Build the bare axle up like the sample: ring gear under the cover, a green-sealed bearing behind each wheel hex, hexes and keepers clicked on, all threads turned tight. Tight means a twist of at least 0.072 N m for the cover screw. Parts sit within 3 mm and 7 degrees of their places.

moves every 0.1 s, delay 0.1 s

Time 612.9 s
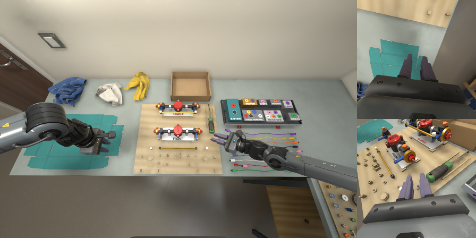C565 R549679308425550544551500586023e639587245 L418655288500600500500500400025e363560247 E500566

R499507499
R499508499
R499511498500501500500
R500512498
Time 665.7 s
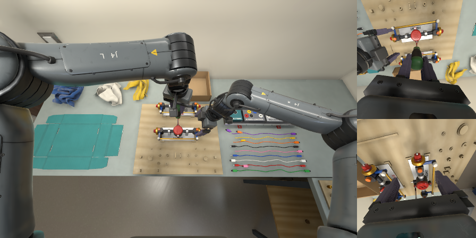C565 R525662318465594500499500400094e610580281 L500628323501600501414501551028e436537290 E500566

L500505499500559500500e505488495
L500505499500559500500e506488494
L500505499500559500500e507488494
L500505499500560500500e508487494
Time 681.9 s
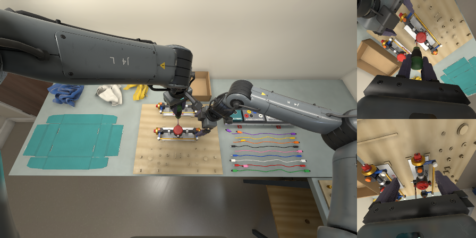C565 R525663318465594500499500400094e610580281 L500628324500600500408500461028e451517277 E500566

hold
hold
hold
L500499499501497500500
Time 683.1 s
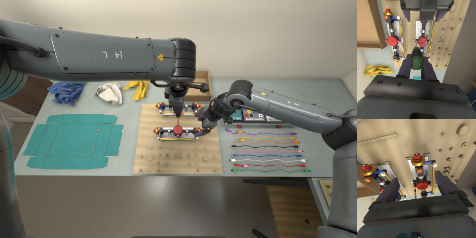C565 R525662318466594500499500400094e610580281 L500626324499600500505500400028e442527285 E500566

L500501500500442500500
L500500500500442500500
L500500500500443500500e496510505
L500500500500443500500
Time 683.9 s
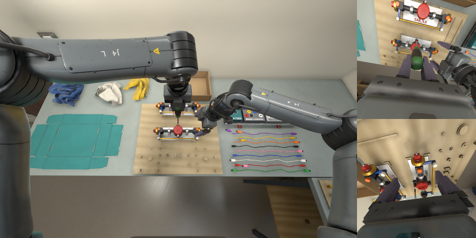C565 R525662318466594500500500400094e610580281 L500627324500600499597500525028e438536290 E500566

L500500500500443500500e498502501
L500500500500443500500e498501500
L500500500499442500500e497501500
L500499500500442500500e497498499
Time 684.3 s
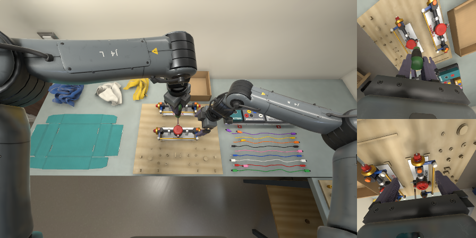C565 R525662318466594500500499400094e610580281 L500627324501600499542500591028e437536290 E500566

L500500500500443500500e498500500
L500500500500443500500e499500500
L500500500500443500500e499501500
L500500500500442500500e500500500
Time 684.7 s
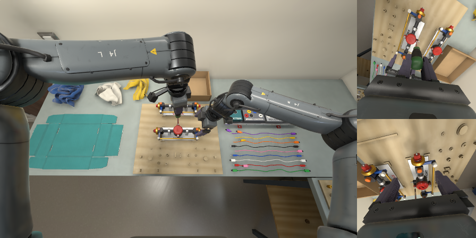C565 R525662318466594500499500400094e610580281 L500627324501600501457500590028e436536290 E500566

L500500500500442500500e500499500
L500499501500443500500e500500500
L500500500500447500500
L500500500500467500500
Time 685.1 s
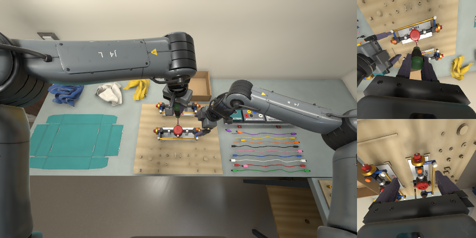C565 R525663318466594500499500400094e610580281 L500627324500600501403500526028e436538290 E500566

L500500500
L500500500500498500500
L500500500
hold
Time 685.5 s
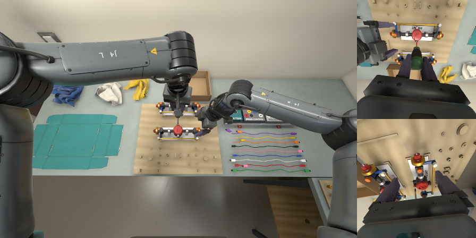C565 R525662318466594500500500400094e610580281 L500627324500600501401500516028e436539291 E500566

L500500500
L500504500
L500508500500504500500
L500507499500525500500e502495498
L500504499500547500500e504487495
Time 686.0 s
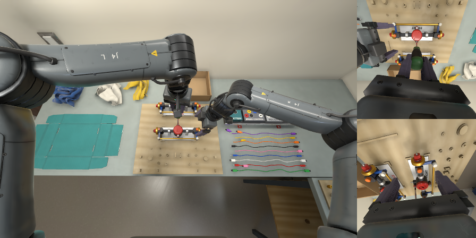C565 R525662318466594500499500400094e610580281 L500628324501600501403500524028e436540291 E500566

L500504499500557500500e505487495
L500504499500559500500e505488495
L500504499501559500500e506488494
L500504499501559500500e508487493
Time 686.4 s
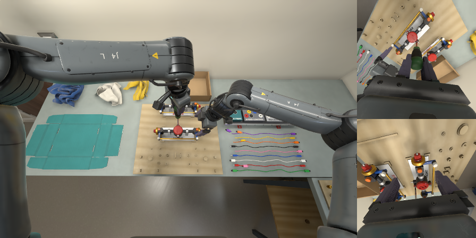C565 R525663318466594500499500400094e610580281 L500629324502600500464501593028e438532288 E500566

L500504499501559500500e509487493
L500504499501559500500e510487493
L500504499501559500500e512487492
L499504499501559500500e512486491
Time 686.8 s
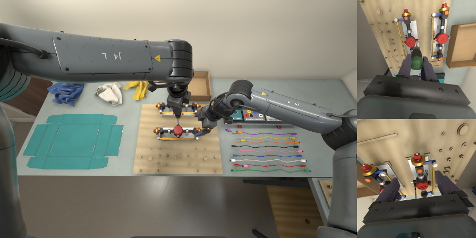C565 R525662318465594500499500400094e610580281 L500628324502600498550501586028e443526284 E500566

L499504499501559500500
L500504500501559500500
L500504500502559500500
L500504500502559500500e510493494
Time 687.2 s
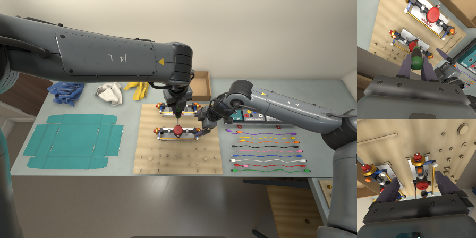C565 R525663318466594500499500400094e610580281 L500629324500600498599500514028e448520280 E500566

L500504499501559500500e504498498
L500504500501559500500e500501501
L499504500501559499500e499502502
L499504500500559499500e499502501
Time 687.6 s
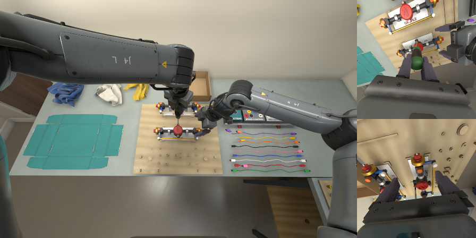C565 R525663318466594500499500400094e610580281 L500629324499600499573500432028e450520280 E500566

L500504500500559500500e499502501
L500504499501559500500e499502502
L499504499501559500500e499500501
L499504500501559500500e499501500
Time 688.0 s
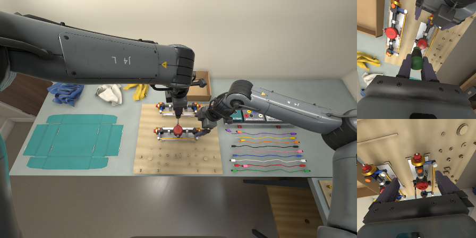C565 R525663318465594500499500400094e610580281 L500629324499600500492500400028e449520280 E500566

L500504500501558500500e500500500
L500504500501559500500e502498498
L500504500501559500500
L500504500501555500500
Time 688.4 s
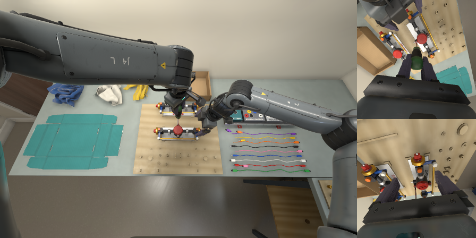C565 R525662318466594500499500400094e610580281 L500629324500600500417500444028e450518278 E500566

L500504500501534500500
L500504500501512500500
hold
hold
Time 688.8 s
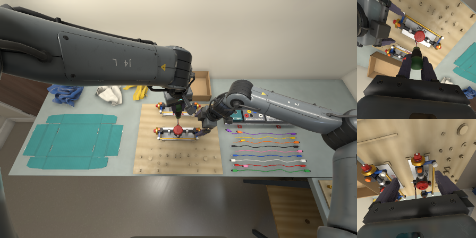C565 R525662318466594500499500400094e610580281 L500629324500600500404500471028e452516276 E500566

L500498500501496500500
L500494500501489500500
L500493501500471500500e485508509
L500497500500452500500e477521519
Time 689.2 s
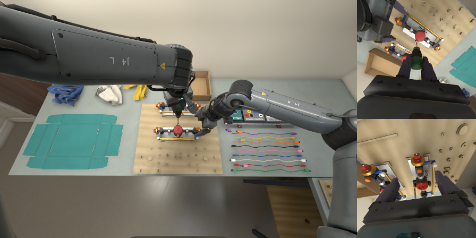C565 R525662318466594500499500400094e610580281 L500627324500600501413500450028e449517278 E500566

L499500500500444500500
L500500500500443500500
L500500500500442500500
L500500500500442500500
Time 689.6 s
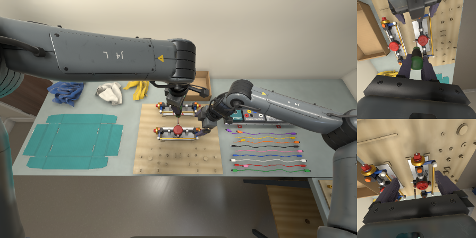C565 R525662318466594500499500400094e610580281 L500627324499600500483500401028e443526284 E500566

L500501500500443500500
L500501500500443500500
L500500499500443500500e494512507
L500500500500443500500e496508504
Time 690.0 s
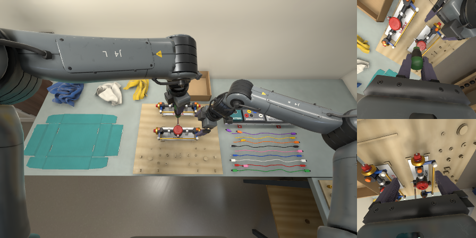C565 R525662318466594500499500400094e610580281 L500627324499600499565500424028e440532288 E500566

L501500500500442500500
L500500500500443500500
L500500500500443500500e497504502
L500501500500443500500e499500500
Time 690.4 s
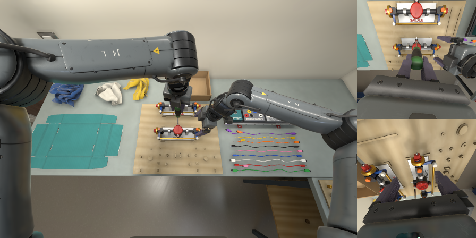C565 R525662318465594500500500400094e610580281 L500627324500600499600500503028e438536290 E500566

L500500500500443500500e499500500
L500501499500442500500e497500500
L500500500500442500500e499499500
L501500500500443500500e499502501
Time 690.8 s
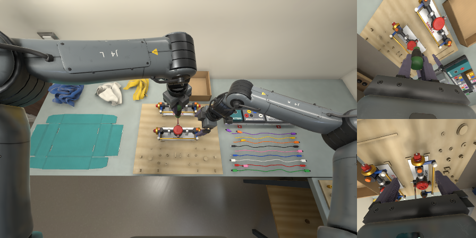C565 R525662318465594500499500400094e610580281 L500627324501600499561500579028e437536290 E500566

L500499500500442500500e499501500
L500500500500442500500e499501500
L500500500500443500500e500499500
L500500500500443500500e500499500
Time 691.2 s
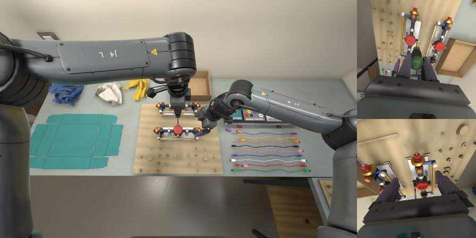C565 R525662318465594500500500400094e610580281 L500627323501600500478500597028e437537290 E500566

L500499501500442500500e500500500
L500500500500442500500e499501500
L500500500500442500500e500500500
L500500500500447500500
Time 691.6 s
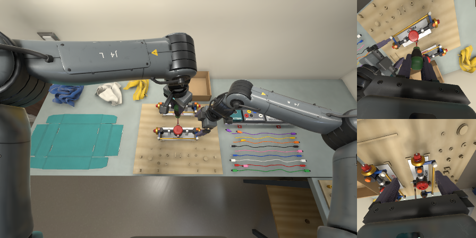C565 R525663318466594500499500400094e610580281 L500627324500600501410500544028e437537290 E500566

L500500500500467500500
L500500500
hold
L500499500500500500500
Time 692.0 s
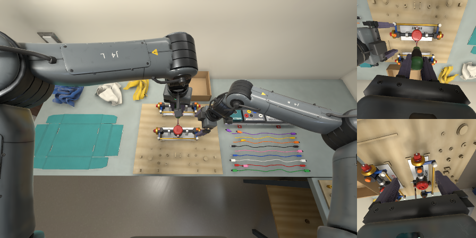C565 R525663318466594500499500400094e610580281 L500627324500600501401500516028e436539291 E500566

L500500500
hold
L500504500
L500508500500504500500
L500506499500525500500e501495498
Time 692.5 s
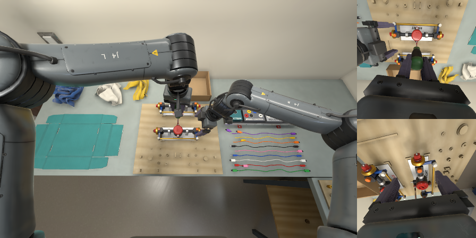C565 R525663318466594500499500400094e610580281 L500629324500600501402500519028e436539291 E500566

L500504499500547500500e503488495
L500504499500557500500e504487494
L500504499500559500500e505487494
L500504499500559500500e507487494
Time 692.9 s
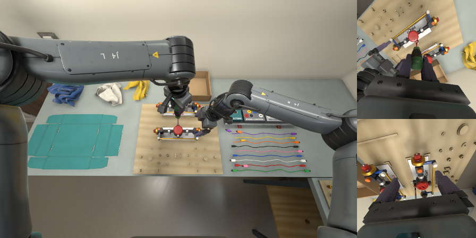C565 R525662318466594500500500400094e610580281 L500628324501600500444501583028e438533288 E500566

L500504499501559500500e508487494
L500504499501559500500e509487493
L500504499501559500500e510487492
L500504499501559500500e511487492
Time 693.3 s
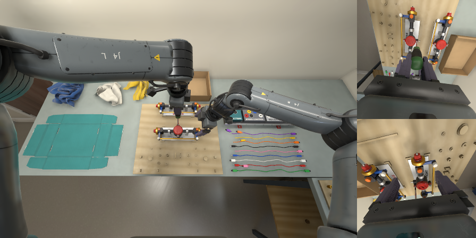C565 R525662318466594500500500400094e610580281 L500628324502600499530501595028e442527285 E500566

L500504499501559500500e512487492
L500504499501559500500e514487491
L499504500501559500500e514487490
L499504500501560500500e513489491
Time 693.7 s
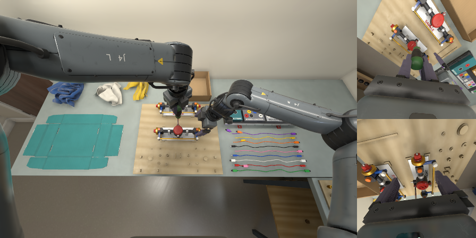C565 R525663318466594500499500400094e610580281 L500629324501600498593500536028e447521281 E500566

L500504500501555500500e508495495
L500504499501534500500e503499499
hold
L500504499501503500500
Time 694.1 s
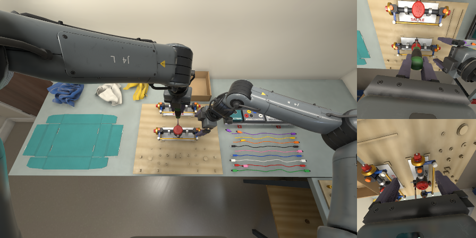C565 R525663318465594500500500400094e610580281 L500629324500600498599500485028e449519279 E500566

L500504500501501500500
L500504500501504500500
L500504499501525500500e500502501
L500504499501547500500e499502501
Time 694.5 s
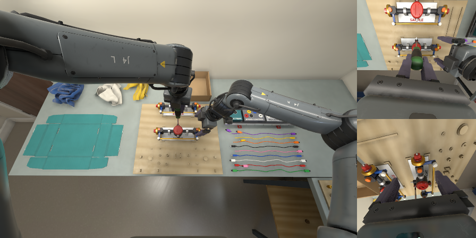C565 R525663318466594500499500400094e610580281 L500629324500600499595500468028e450519279 E500566

L500504499500556500500e499502502
L499504500500555500500e500502501
L499504499500535500500e500501501
Le499501501
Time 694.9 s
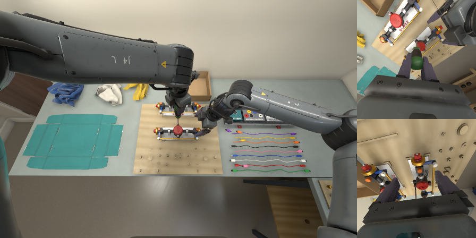C565 R525663318466594500499500400094e610580281 L500629324499600499551499414028e449519279 E500566

L500504499501502500500
hold
hold
L500504500500525500500e500502501
L500504500500550500500e499502501
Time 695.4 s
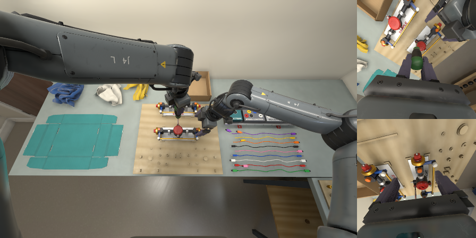C565 R525663318466594500499500400094e610580281 L500629324499600499544500410028e449520279 E500566

L499504499501558500500e498502502
L499504499501554500500e500499500
L499504500501534500500
L500503500
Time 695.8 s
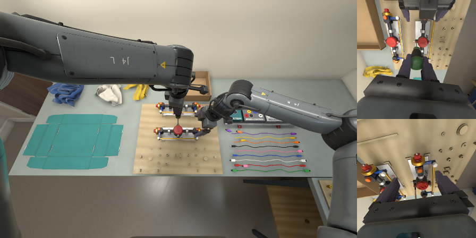C565 R525663318465594500499500400094e610580281 L500629324499600500473500404028e449519279 E500566

hold
L500503500501501500500
hold
hold
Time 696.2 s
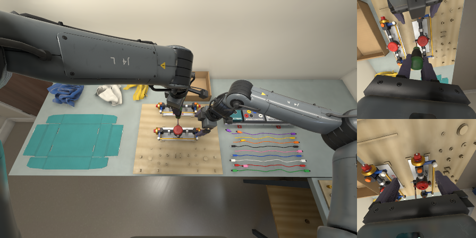C565 R525663318466594500499500400094e610580281 L500629324500600500462500407028e449519279 E500566

L500503500501525500500e497505503
L500503500501550500500e498503502
L500503500501557500500
L500503500501554500500
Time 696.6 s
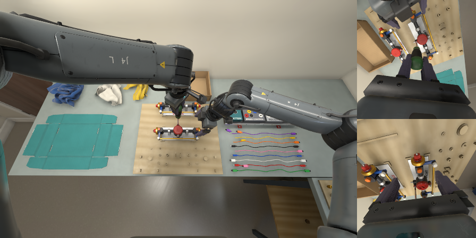C565 R525662318466594500500500400094e610580281 L500629324500600500431500427028e449519279 E500566

L500503500501535500500
L500503500501513500500
hold
hold
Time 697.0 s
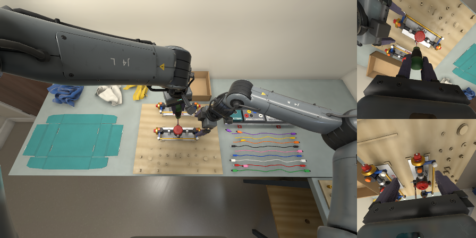C565 R525662318466594500499500400094e610580281 L500629324500600500405500470028e451517277 E500566

L500498499501498500500
L500494499501495500500
L501489500500495500500
L501488501500494500500
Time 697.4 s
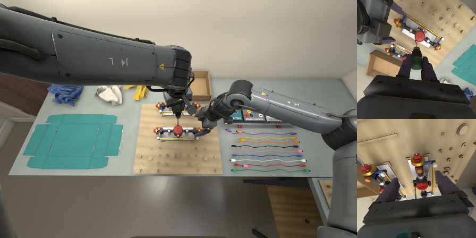C565 R525662318466594500500500400094e610580281 L500627323500600501406501466028e451516276 E500566

L500493500500476500500e491504505
L500498498500455500500e484515514
L500500497499446500500
L500500496499445500500
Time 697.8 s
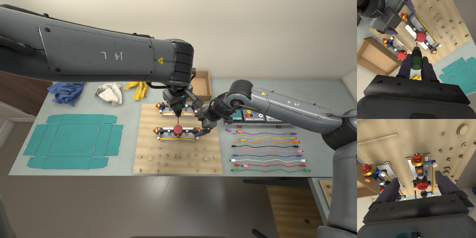C565 R525662318466594500499500400094e610580281 L500625323500600501432501426028e445520280 E500566

L500500495500445500500
L500501494500444500500
L500501492500444500500
L500500491500445500500
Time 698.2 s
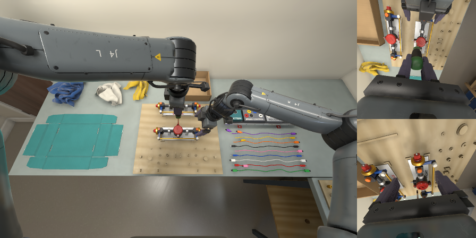C565 R525662318466594500499500400094e610580281 L500625321499600500501500400028e441524283 E500566

L500500491500444500500e491511506
L500501491500444500500e493509505
L500501490499445500500e493507504
L500500490499444500500e492508504
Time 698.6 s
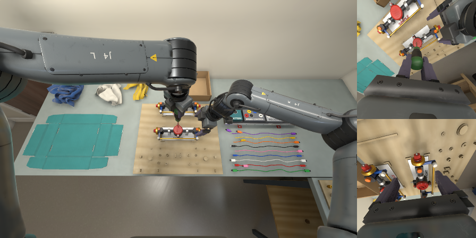C565 R525662318465594500499500400094e610580281 L500625316500600500583500444028e436530287 E500566

L500500490500444500500
L500501490500445500500e493510504
L500500491500444500500e496501500
L500500492500444500500e498498499
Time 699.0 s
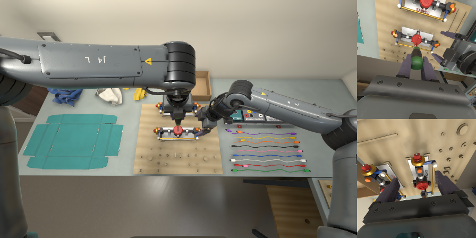C565 R525662318466594500500500400094e610580281 L500625312501600499597500526028e433533288 E500566

L500500492500444500500e497501500
L500501493499444500500e498499499
L500500494499444500500e497500500
L500499496500445500500e498499500
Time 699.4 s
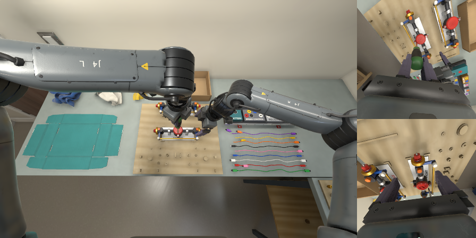C565 R525662318466594500500499400094e610580281 L500625309501600500552500585028e432533288 E500566

L500500497500444500500e498501500
L500500499500444500500e500499499
L500500499500444500500e500499500
L500500500500444500500
